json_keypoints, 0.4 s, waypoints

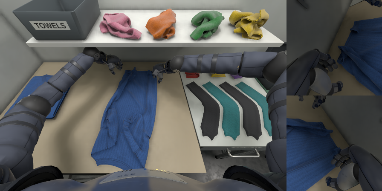R 613 -87 92, 4 2 -100, 88 48 5, 34, tips 15 22 125, 21 71 125, 4 72 125, -12 72 121, -28 74 109. L 679 174 102, 12 5 -99, -79 62 -7, 34, tips 15 -22 124, 21 -71 125, 4 -71 125, -13 -72 122, -27 -74 109. Base. Head 0 54. Camera 123 0 597, 58 0 -81, 0 -100 0
{"right": {"points": [607.9, -89.7, 211.5, 589.3, -99.7, 90.3, 636.7, -73.9, 92.9], "thumb": [15.1, 22.3, 124.7], "index": [20.9, 71.0, 125.1], "middle": [3.9, 71.7, 125.5], "ring": [-12.3, 72.1, 121.3], "little": [-27.8, 73.9, 109.3]}, "left": {"points": [664.1, 167.7, 220.7, 657.6, 190.2, 99.9, 700.2, 156.9, 103.6], "thumb": [15.3, -22.1, 124.0], "index": [20.9, -71.2, 125.5], "middle": [4.0, -71.3, 125.1], "ring": [-12.7, -71.9, 121.7], "little": [-27.1, -74.0, 109.0]}, "base": [0.0, 0.0, 0.000], "head": [-0.001, 0.950]}

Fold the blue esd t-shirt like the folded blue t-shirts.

{"right": {"points": [607.8, -90.0, 211.7, 589.2, -99.9, 90.5, 636.5, -74.1, 93.1], "thumb": [15.3, 21.7, 124.1], "index": [20.5, 70.6, 125.6], "middle": [4.0, 71.2, 125.8], "ring": [-12.6, 72.0, 121.6], "little": [-27.7, 73.9, 109.3]}, "left": {"points": [680.4, 101.1, 201.6, 709.8, 141.6, 89.2, 736.2, 94.2, 92.2], "thumb": [15.2, -22.2, 124.0], "index": [20.9, -71.1, 125.5], "little": [-27.0, -74.0, 109.0]}, "base": [-0.2, 0.0, 0.000]}
